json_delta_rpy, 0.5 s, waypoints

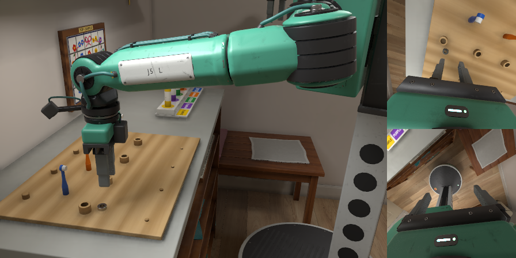R 302 -156 336, 0 0 -100, 0 -100 0, 110. L 311 731 79, 0 0 -100, 53 -85 0, 36. Base. Camera -154 1152 426, 49 -79 -38, -85 -53 2

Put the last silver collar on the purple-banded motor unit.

{"right": {"position": {"x": -0.1, "y": -0.2, "z": 0.2}, "rotation": {"roll": 0.1, "pitch": 0.0, "yaw": 0.0}}, "left": {"position": {"x": -3.4, "y": 24.4, "z": -24.8}, "rotation": {"roll": 0.4, "pitch": 0.1, "yaw": 0.0}}, "base": {"forward": -0.1, "left": 0.1, "turn_left": 0.0}}
